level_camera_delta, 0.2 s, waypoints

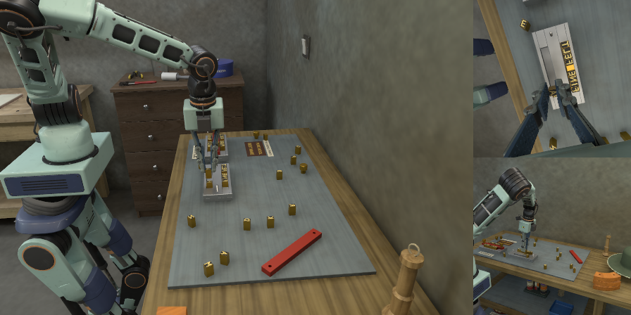R -91 425 833, -1 99 14, 100 0 7, 15. Base. Camera 517, -1 44 90, 100 3 0

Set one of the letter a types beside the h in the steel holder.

R501509500500500500494 B500500500
